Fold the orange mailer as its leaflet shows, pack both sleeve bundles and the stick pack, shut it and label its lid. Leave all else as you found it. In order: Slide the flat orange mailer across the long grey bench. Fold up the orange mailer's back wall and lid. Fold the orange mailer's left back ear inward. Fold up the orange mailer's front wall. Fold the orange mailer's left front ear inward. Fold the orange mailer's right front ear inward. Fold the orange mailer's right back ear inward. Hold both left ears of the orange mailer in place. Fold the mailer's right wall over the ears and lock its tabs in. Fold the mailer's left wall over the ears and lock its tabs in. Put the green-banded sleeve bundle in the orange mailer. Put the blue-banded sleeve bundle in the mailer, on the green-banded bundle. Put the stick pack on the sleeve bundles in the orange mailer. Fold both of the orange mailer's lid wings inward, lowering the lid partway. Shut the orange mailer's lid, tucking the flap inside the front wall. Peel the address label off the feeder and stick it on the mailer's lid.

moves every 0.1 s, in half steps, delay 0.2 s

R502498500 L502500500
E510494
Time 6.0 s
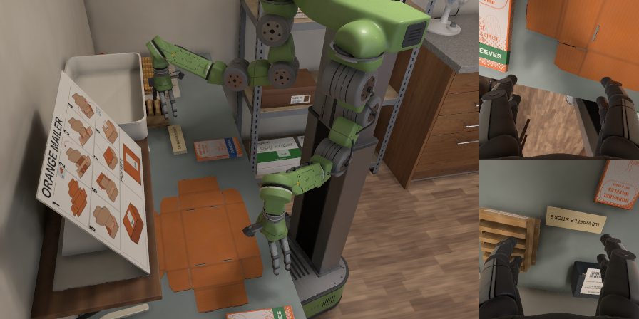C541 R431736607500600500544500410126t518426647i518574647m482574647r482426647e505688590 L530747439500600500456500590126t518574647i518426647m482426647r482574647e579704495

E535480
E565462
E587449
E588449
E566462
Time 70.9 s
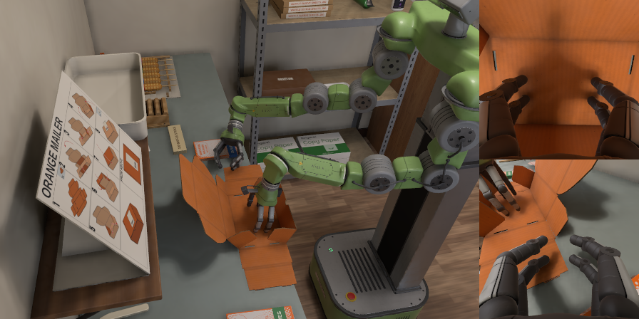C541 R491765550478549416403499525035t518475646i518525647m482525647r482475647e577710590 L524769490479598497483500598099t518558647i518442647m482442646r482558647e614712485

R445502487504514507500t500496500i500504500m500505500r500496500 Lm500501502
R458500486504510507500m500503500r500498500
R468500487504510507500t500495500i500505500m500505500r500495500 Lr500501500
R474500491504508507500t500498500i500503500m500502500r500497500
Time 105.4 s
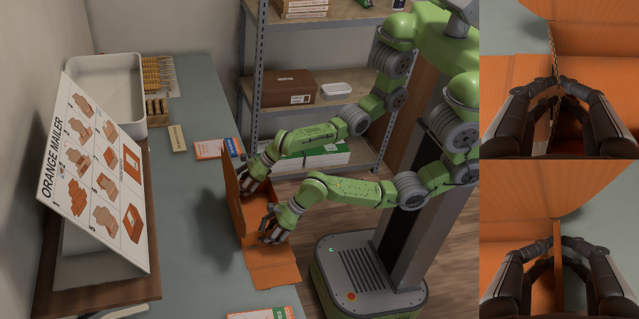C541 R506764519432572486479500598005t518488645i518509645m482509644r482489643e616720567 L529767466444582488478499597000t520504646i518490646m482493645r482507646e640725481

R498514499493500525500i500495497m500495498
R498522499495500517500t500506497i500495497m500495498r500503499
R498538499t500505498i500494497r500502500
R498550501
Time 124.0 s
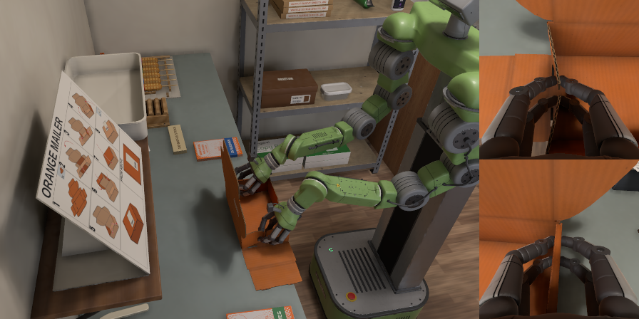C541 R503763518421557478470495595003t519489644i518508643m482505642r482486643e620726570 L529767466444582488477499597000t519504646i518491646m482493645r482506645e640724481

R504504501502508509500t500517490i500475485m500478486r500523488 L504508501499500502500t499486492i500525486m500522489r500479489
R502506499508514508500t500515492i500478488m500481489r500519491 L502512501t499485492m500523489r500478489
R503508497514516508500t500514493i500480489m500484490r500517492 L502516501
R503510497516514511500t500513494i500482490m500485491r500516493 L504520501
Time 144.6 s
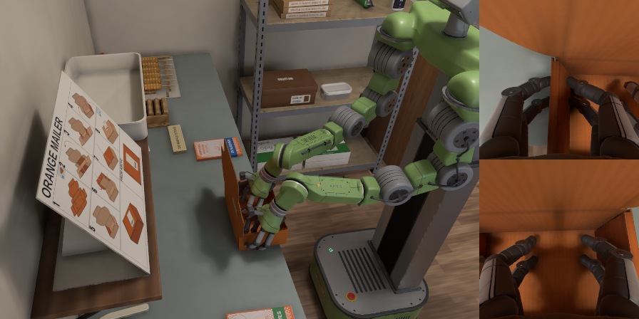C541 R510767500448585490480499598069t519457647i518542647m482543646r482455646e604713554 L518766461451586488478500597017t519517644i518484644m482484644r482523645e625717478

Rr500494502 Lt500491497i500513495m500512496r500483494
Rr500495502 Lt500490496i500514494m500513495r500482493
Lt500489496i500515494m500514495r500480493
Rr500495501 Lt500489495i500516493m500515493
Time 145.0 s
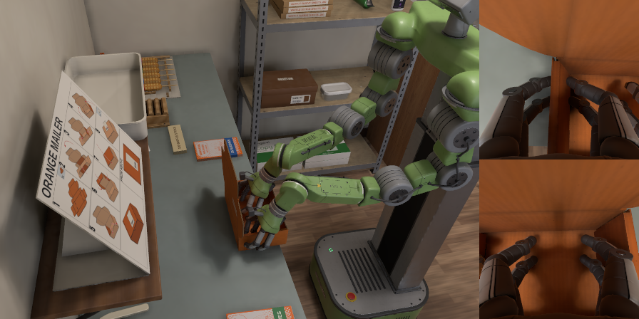C541 R510767500448585490480499598069t519457647i518542647m482543646r482455647e604713554 L518766461451586488478500597016t519517644i518485644m482485644r482523645e625717478

Rr500495501 Lt500488495i500517492m500516493r500479492
Rr500496501 Lt500488495i500518492m500517493r500478492
Lt500488495i500518492m500517493r500480492
Rr500496501 Lt500488495i500518491m500518492r500482492
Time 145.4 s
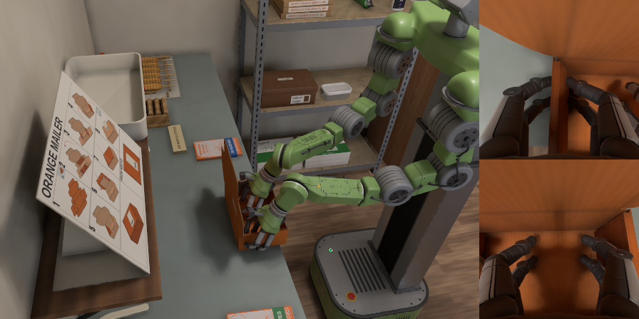C541 R511767500448585490479499598069t519457647i518542647m482543646r482456647e604713554 L518766460451586488477500597012t519515643i518487643m482486643r482518644e625717478

Li500518491m500518491
L499496504t500484494i500523489m500523489r500483493
L499492504t500483493i500524488m500524488
L501490504t500483492i500525487m500525487r500481492
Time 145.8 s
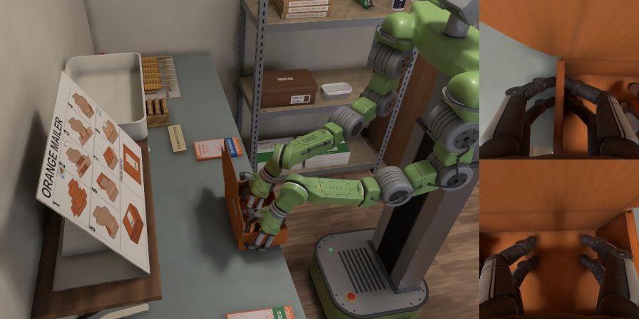C541 R511767500448585490479499598069t519457647i518542647m482543646r482457647e604713554 L518766459451586488477500597004t519511642i518491642m482490642r482510641e625717478

L499490504t500482491i500527485m500526485r500480490
Lt500482490i500527484m500527484r500480489
hold
hold
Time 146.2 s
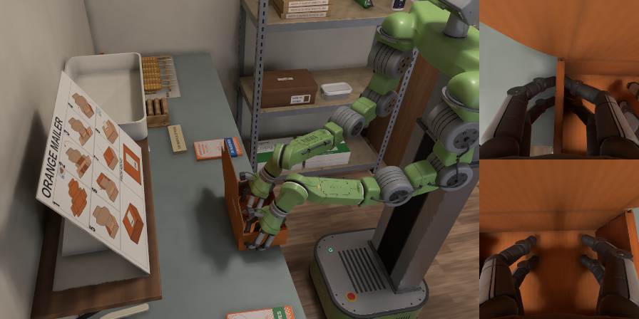C541 R511767500448585490479499598069t519457647i518542647m482543646r482457647e604713554 L518766459451586488478501597003t519510643i518491643m482491643r482510643e625717478

hold
Rr500496501 L499492502498500514500t500484492i500524487m500524487r500483492
L498494499494502528500t500488495i500519491m500519491r500489495
L500492500494502536500t500491496i500515493m500514493r500493497
L498488499492502537500t500492496i500512494m500511495r500496499
L496488501486500536500t500493497i500510495m500508497r500497500
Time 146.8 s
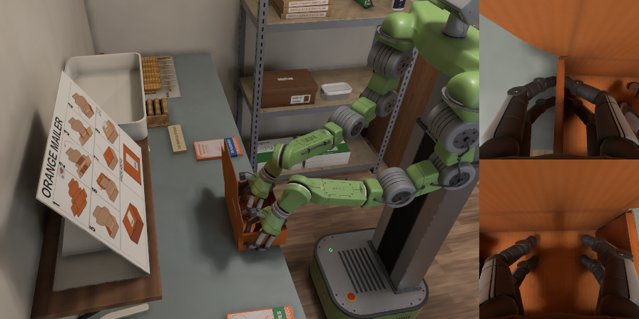C541 R510767500448585490480499598069t519457647i518542647m482543646r482456647e604713554 L518766459442580487479501598004t519511644i518491644m482491643r482511643e632721479

L495486503482500534500i500508496m500506498r500498500
L499490504481502532500t500493497i500506497m500504499r500498500
L503494503483502531500i500506497r500498499
Rr500497501 L505500504490502520500t500495497m500503499r500498499
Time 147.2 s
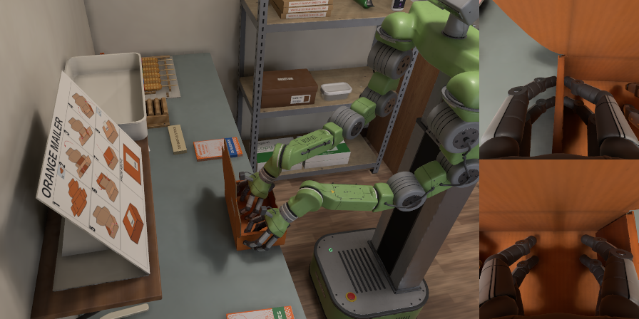C541 R510767500448585490480499598069t519457647i518542647m482543646r482456647e604713554 L516764459425564481479505598005t518512645i518491644m482491643r482513644e641726480

hold
Lt500496498r500499499
L504510501499500504500t500497499
Rr500498501 Lr500499500
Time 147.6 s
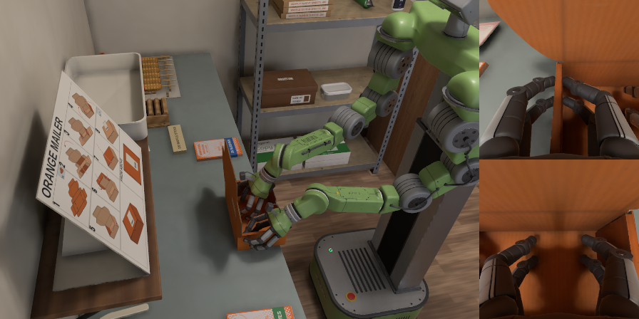C541 R510767500448585490480499598069t519457647i518542647m482543646r482456647e604713554 L516762459420555478479508597006t518511644i518489645m482491644r482513644e643727481

Lm500503499
Lt500494497i500511494m500506497r500495498
Lt500486493i500522488m500517491r500483492
Rr500498501 Lt500480489i500529482m500525485r500475487
hold
Li500529481r500477488
hold
Rr500499501
Lt500483491i500527484m500522487r500480490
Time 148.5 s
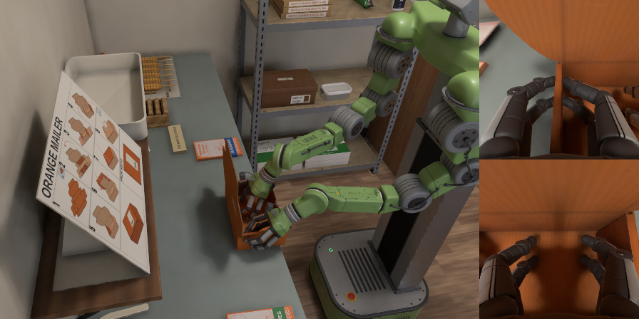C541 R510767500448585490480499598069t519457647i518542647m482543646r482456646e604713554 L516762459420555478479509597003t518510644i518490644m482492643r482512643e643727481

L506518502t500485492i500524486m500520489r500483492
L508526502t500487493i500522487m500517491r500485493
L510536503498500506500i500521488m500516492r500487494
L512544501t500488494i500520489m500515493r500488495
L514552502498500506500t500490495i500518491m500515492r500485493
L514558502498500508500r500486493
L516558502t500491495
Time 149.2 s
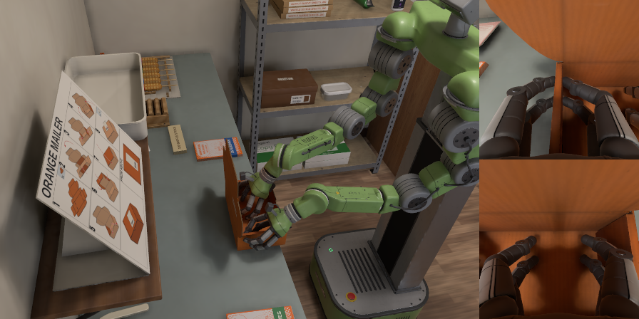C541 R511767500448585490480499598069t519457647i518542647m482543646r482456646e603713553 L516763459419555478479508597004t518510644i518490644m482492643r482512643e643728481

Lt500491496i500518492m500514494r500487494
Rr500499501 L515558500
Rr500499501
hold
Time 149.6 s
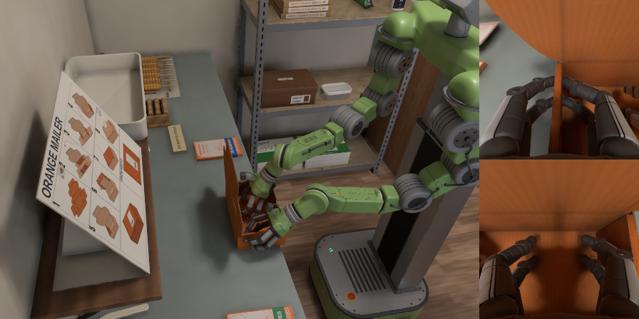C541 R511767500447585490480499598069t519457647i518542647m482543646r482457647e603713553 L516763460419555478479509597004t518510644i518489644m482491643r482511643e643728481

L515560500t500492496i500517492m500514494r500488495
L516562500t500494497i500513494m500510495r500491496
Lt500498499i500505498m500504499r500497499
Lt500501500i500499500m500499500r500501500
Lt500502500
Lt500503500i500500499m500500499r500503500
Rr500500501 Li500502499m500502499r500501500
L508540494t500503500i500502499m500502499r500502500
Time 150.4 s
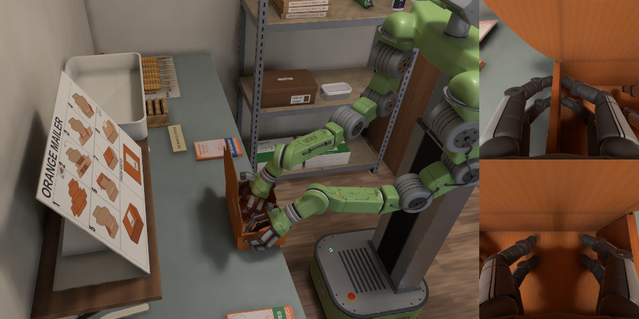C541 R511767500448585490480499598069t519457647i518542647m482543646r482455646e604713554 L517765461420556477478509597012t518511644i518484646m482485645r482512643e643728481

L504522493501502511500i500502499
Rr500503501 L500502492504502509500t500503500i500501498m500501498r500502500
L494480490504502507500t500507502i500495500m500495500r500506502
Rr500503502 L491466493505504505500t500508502i500493501m500492501r500508502
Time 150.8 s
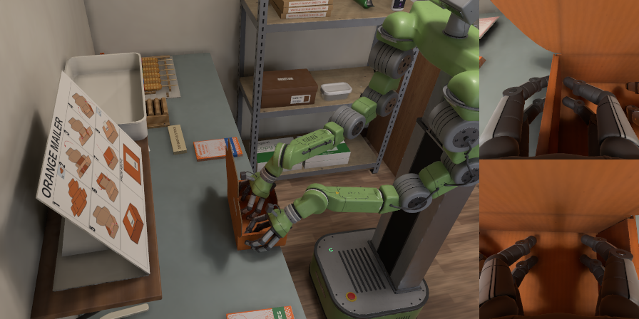C541 R511767500448585490479499598069t519457647i518542647m482543646r482455646e604713554 L517765461421556477478508597014t518514644i518484645m482485644r482514643e643728481

Rr500504502 L495474496t500507502i500493502m500491503r500508503
hold
Lt500502501i500498501r500503501
hold
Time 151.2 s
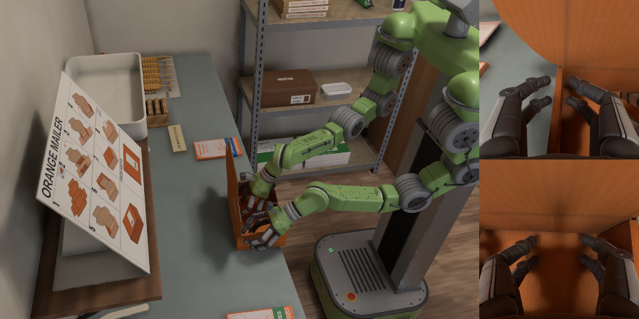C541 R511767499448585490479499598069t519457647i518542647m482543646r482457646e604713554 L516760459419555479478506597028t518522646i518478646m482478646r482522646e643727481

hold
hold
L500504500
hold
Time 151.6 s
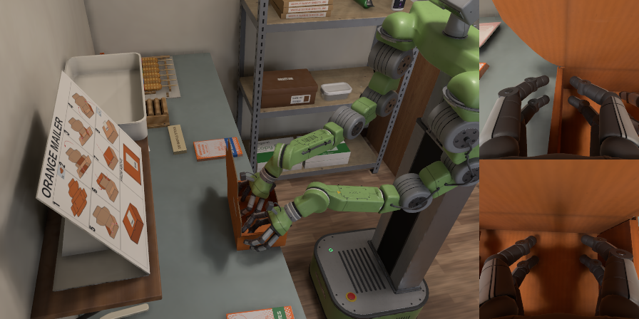C541 R511767499448585490479499598069t519457647i518542647m482543646r482457647e604713554 L516760459419555479479506598031t518524647i518476647m482476646r482524646e643727481

L498504501
hold
hold
hold
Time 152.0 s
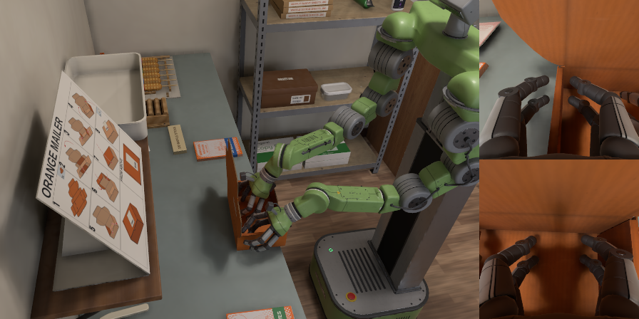C541 R511767499448585490479499598069t519457647i518542647m482543646r482456647e604713554 L516761459419555479479506598031t518524647i518476647m482476646r482524646e643727481

R500504506507502504500r500503501 L510466503510506486500t500502500i500498500m500498500r500502500e490488497
R501492502507504506500 L519432505518510472500t500503500i500497500m500497500r500503500e475472491
R502490486503506511500r500504501 L527410507517508461500t500504500i500496500m500496500r500504500
R505492466500508516500 L537418502511504453500
R508498455498508516500r500499499 L540436476508502450500t500504500i500496500m500496500r500504500
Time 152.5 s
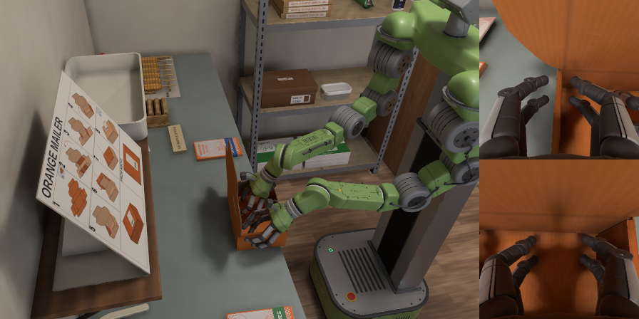C541 R511766500447584492481497598069t519457647i518542647m482543646r482458647e604712553 L518753460426566487483500599035t518526647i518475647m482474646r482525646e639722480

R505496454498508514500r500498499 L536454444507500452500
R494498463 L534474416507500458500t500504500i500496500m500496500r500504500
R482500476 L532482401505500466500t500502500e448464456
R471500484500498500500 L529490394503500474500t500503500i500497500m500497500r500503500e457474453
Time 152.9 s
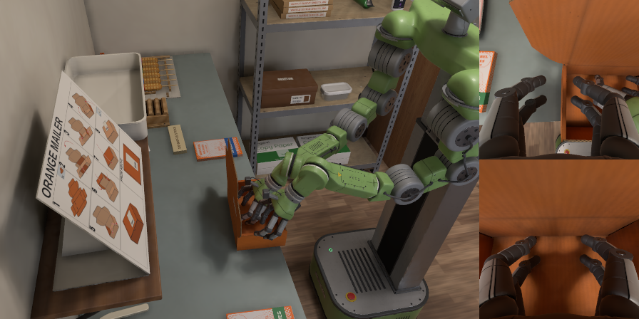C541 R511766491438578494486496599069t519457647i518542647m482543646r482458647e604712548 L526742453450586492484500599043t518530647i518471647m482470647r482529646e627710475

R463500490500496500500 L525492401501500482500e465476455
R457496490499494502500 L516494436501500490500t500501500e479480469
R455498492500494500500 L509498475
R455498490498494499500
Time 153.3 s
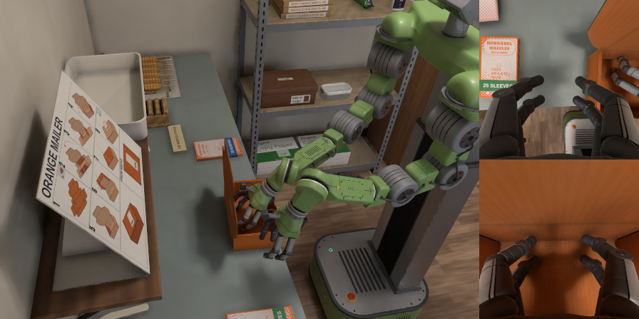C541 R505766487438578494485496599070t519457647i518543647m482543646r482457647e599710544 L532740433465593495484500599049t518533647i518468647m482467646r482532646e621706466

R459496491498494501500
R470498496
R480498497500496500500
R490498497500498500500
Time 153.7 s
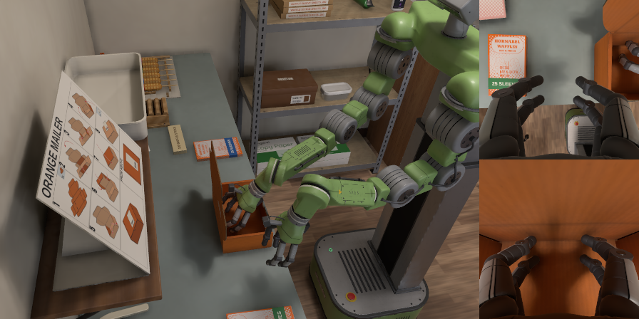C541 R496766485438578491481496598070t519457647i518543647m482543646r482457647e592707541 L532740431465594494484500599049t518533647i518467647m482467646r482533646e620705466

hold
hold
hold
hold
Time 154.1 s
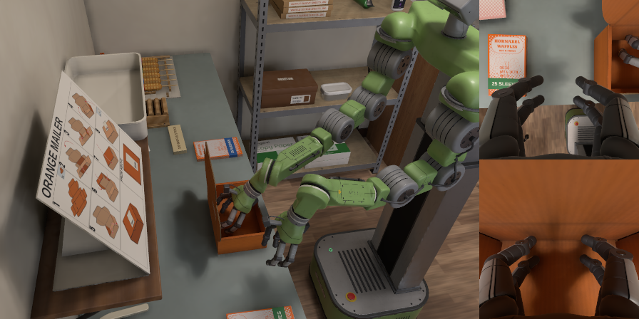C541 R493766484438578490480496598070t519457647i518543647m482543646r482457647e591706540 L532741431465594494484500599049t518533647i518467647m482467646r482533646e620705466

hold
R501498504 L503496503
R503498505
hold
L501496502
hold
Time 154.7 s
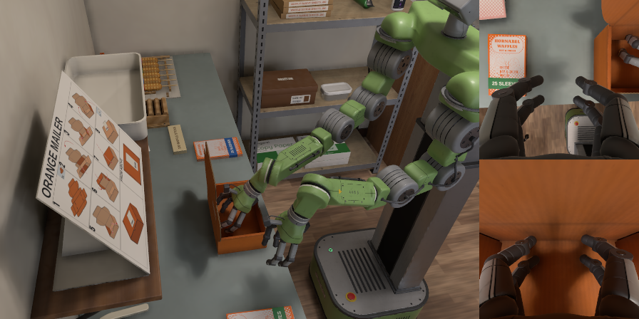C541 R493766484438578490480496598070t519457647i518543647m482543646r482457647e591707540 L532740431466594494484500599049t518533647i518467647m482467646r482533646e621705466

R501498502
R501490502e496488499 L501490502e496496499
R501478502e496476499 L501478502e496482499
R501466502e496466499 L501466502e496470499
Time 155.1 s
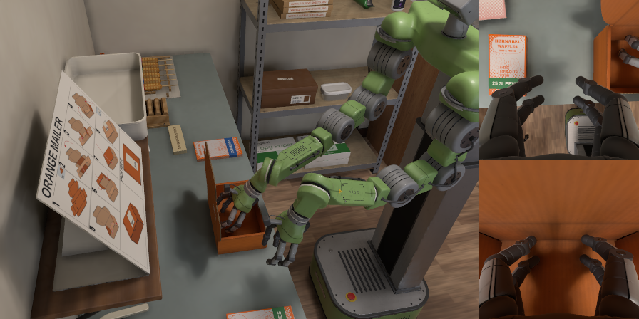C541 R494766484438578490480496598070t519457647i518543647m482543646r482457647e591706540 L532740431466594494484500599049t518533647i518467647m482467646r482533646e620705466

R501468502e496468499 L503470503e498468499
R501482502e496480499 L503482503e498482499
R501494502
hold
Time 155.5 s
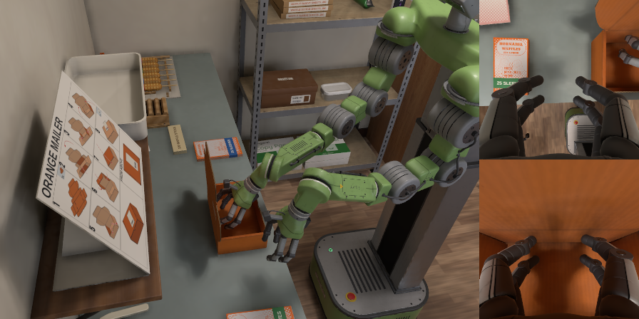C541 R493760484438578490480496598070t519457647i518543647m482543646r482457647e591700540 L532734432465594494484500599049t518533647i518467647m482467646r482533646e621700466

hold
hold
R523490513498498483500
R543476524499496465500
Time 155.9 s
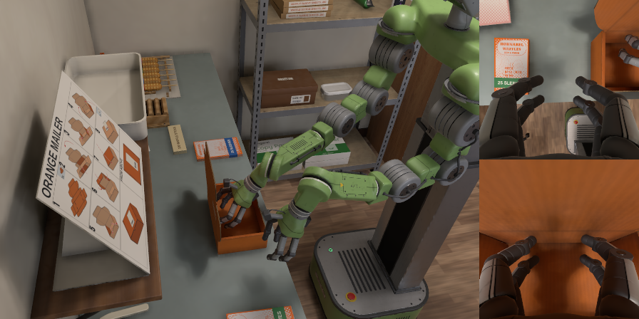C541 R493760484438578490480496598070t519457647i518543647m482543646r482457647e591700540 L532734431465594494484500599049t518533647i518467647m482467646r482533646e621700466

R545442533502498457500e482454512
R537416539505498460500e476452506
R538412550508500465500
R546430565509500469500
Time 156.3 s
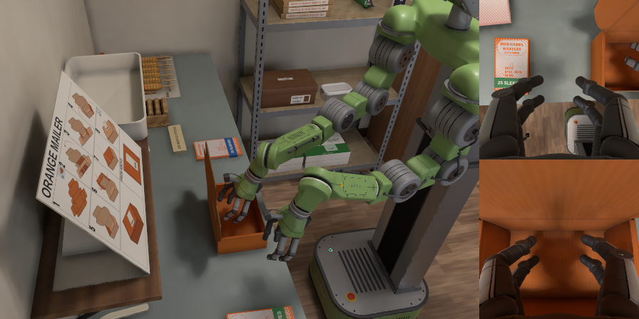C541 R501753489457590490478500598070t519457647i518543647m482543646r482457647e589694543 L532734432465594494484500599049t518533647i518467647m482467646r482533646e621699466

R552452581507500475500
R555468592506500479500
R555480600505500483500
R550484603504500485500e534506551
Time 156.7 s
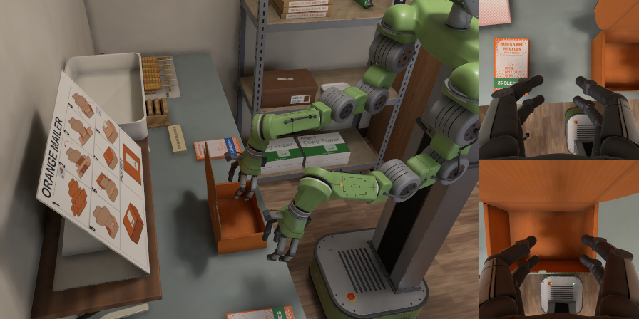C541 R510741502474596494478500598070t519457647i518543647m482543646r482457647e592689550 L532735431466594495484500599049t518533647i518467647m482467646r482533646e621699466

R548488605504500487500e534516551
R546490604503500488500
R543492605503500488500
R541492605503500490500
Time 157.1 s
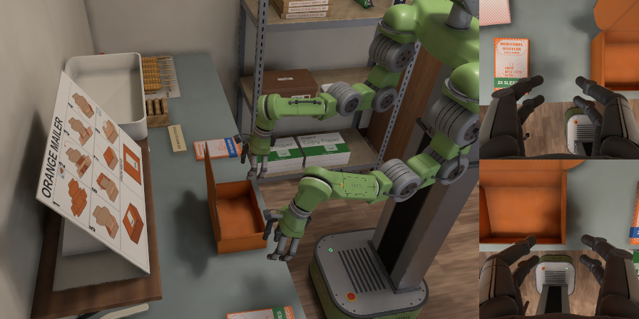C541 R520738523482598496478500598070t519457647i518543647m482543646r482457647e600692561 L532734432465594494484500599049t518533647i518467647m482467646r482533646e620700466

R541494607502500492500
R540496609504500495500
R538498610
R536498610503500497500
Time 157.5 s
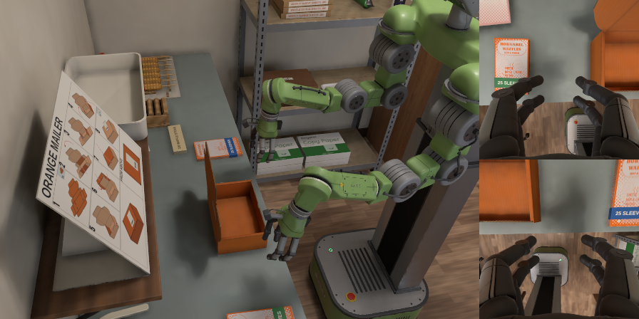C541 R528736544487599496478501597070t519457647i518543647m482543646r482457647e608696570 L532734432465594494484500599049t518533647i518467647m482467646r482533646e620700466

R537498608501500496500
R534500601
R523500569
R511500528
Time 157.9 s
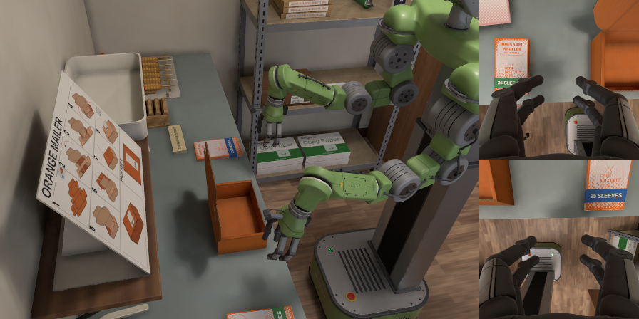C541 R536736565489599497478501597070t519457647i518543647m482543646r482457647e615701577 L532734432465594494484500599049t518533647i518467647m482467646r482533646e620700466

hold
Re486518498
Re486518498
hold
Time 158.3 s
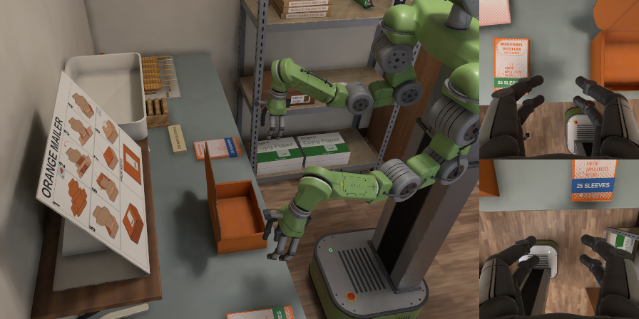C541 R537736571490599497478500598070t519457647i518543647m482543646r482457647e616702578 L532734432465594494484500599049t518533647i518467647m482467646r482533646e620700466

hold
B501501500
B506508503
B515519507
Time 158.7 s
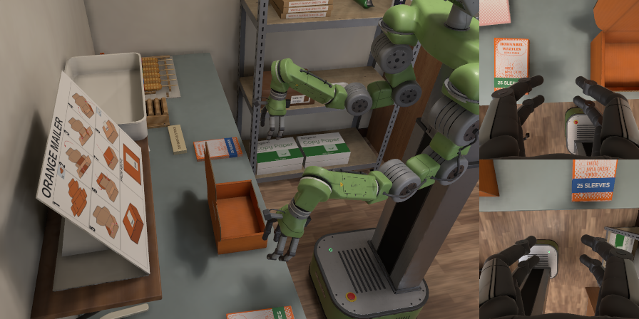C541 R537736571490599497478500598070t519457647i518543647m482543646r482457647e615703577 L532734432465594494484500599049t518533647i518467647m482467646r482533646e620700466

B523529511
B525532512
Re492510498 B520525510
Re492510498 B510512505
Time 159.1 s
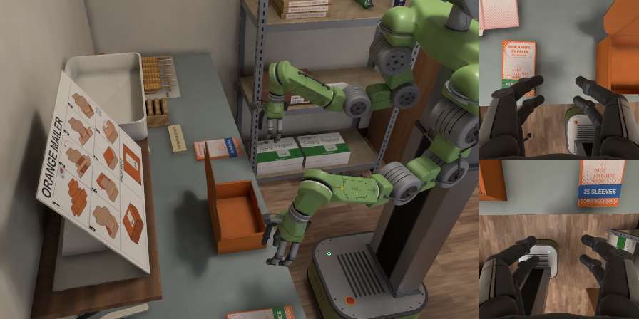C541 R532736560489599497476501597070t519457647i518543647m482543646r482457647e608703565 L530734421465594493482501598049t518533647i518467647m482467646r482533646e616700454

R508496515
hold
hold
hold
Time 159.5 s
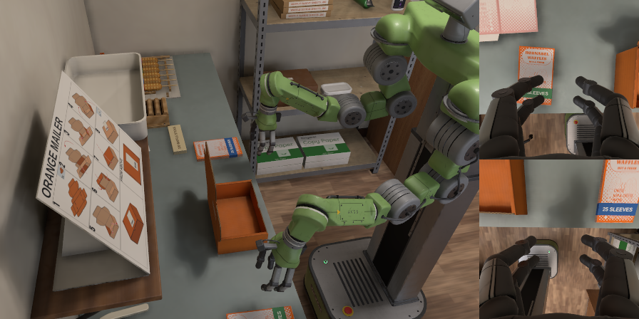C541 R528736551490599498474500597070t519457647i518543647m482543646r482457647e607703561 L528735412466594494481500598049t518533647i518467647m482467646r482533646e616700450

R494502486503500499500
hold
hold
hold
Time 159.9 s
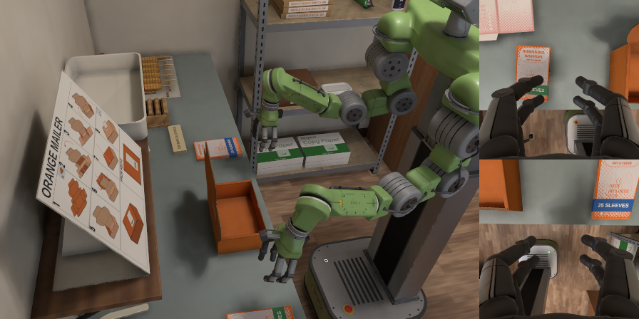C541 R528736552490599498475500597070t519457647i518543647m482543646r482457647e606703561 L528735412466594493481500598049t518533647i518467647m482467646r482533646e615700450

hold
R496500505i500501500r500499500 L503498503t500501500i500499500r500501500
R458510501t500498500i500502500m500502500r500498500 L500504494501500498500t500503500i500497500m500497500r500503500
R416518501501500498500t500497500i500503500m500503500r500497500 L496512486502500494500
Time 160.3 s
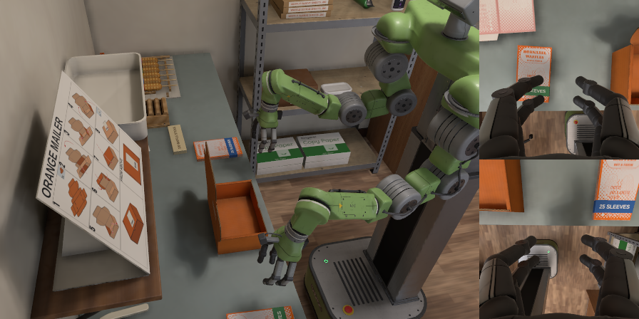C541 R529736552490599497475500597070t519457647i518543647m482543646r482457647e606703561 L529734413466594493481500598049t518533647i518467647m482467646r482533646e615700450

R394524504t500496500i500503500m500504500r500497500 L495514484500500492500t500505500i500494500m500494500r500506500
R393524508t500498500 L497514484500502492500t500502500i500497500m500497500r500503500
R409518517500502500500t500496500i500504500m500504500r500496500 L500512485500502494500t500506500i500494500m500494500r500506500
R430510524t500498500i500503500m500502500 L502510486502500494500t500502500i500497500m500497500r500502500
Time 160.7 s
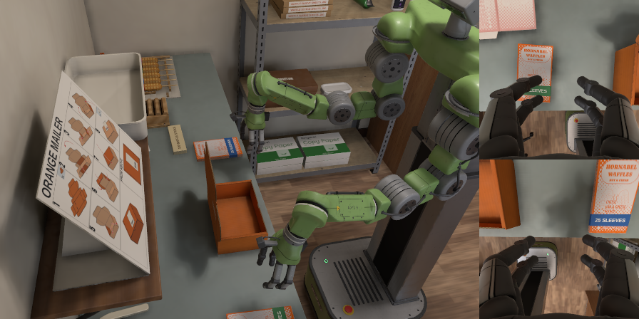C541 R512740553492600498475500597075t519454647i518545647m482546647r482455647e588701560 L528737410469595494481500598057t518537647i518463647m482463646r482537646e612699448

R455504530t500495500i500506500m500505500r500494500 L502510486502500494500t500507500i500493500m500493500r500507500
R476500530500500500500t500498500i500503500m500502500r500497500 L501510484500500494500t500502500i500497500m500498500r500503500
R487498529t500494500i500506500m500506500r500494500 L499512483500500492500t500507500i500493500m500493500r500507500
R490498524501502498500t500498500i500502500m500502500r500498500 L498512485500500492500t500502500i500498500m500498500r500502500
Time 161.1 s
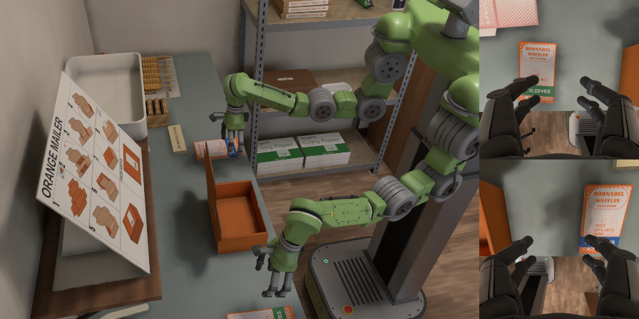C541 R499743558493600498475500597084t519450647i518550647m482550647r482450647e578699562 L527739407474596495482500598068t518542647i518458647m482458647r482542647e610698446

R493500521t500494500i500506500m500507500r500494500 L498512485502502494500t500507500i500493500m500492500r500507500
R494498519t500499500i500501500m500502500r500499500 L498514485502502494500t500502500i500498500m500497500r500503500
R494498519503500499500t500494500i500506500m500506500r500494500 L499512483500500494500t500507500i500493500m500493500r500508500
R494498519t500499500i500502500m500501500r500499500 L498512485500500494500t500502500i500498500m500498500r500502500
